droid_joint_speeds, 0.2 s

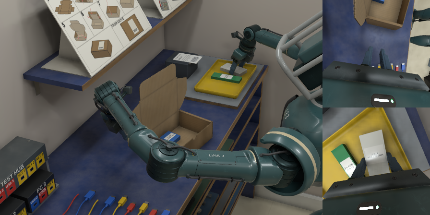R joints 86 47 -79 38 85 -72 -6, 642 -514 854, 36 -2 -93, -6 -100 -1, 58. L joints 108 51 -96 72 118 -93 -65, 533 298 981, 1 -35 -94, -100 -2 0, 21. Torso joints 276. Base. Camera -375 1181 1851, 56 -64 -52, -77 -64 -4

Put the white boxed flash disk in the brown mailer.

[0.00, 0.00, 0.00, 0.00, 0.00, 0.00, 0.00, 0.50, 0.00, 0.00, 0.00, 0.00, 0.00, 0.00, 0.00, 0.81, 0.000, 0.000, 0.000, 0.00]
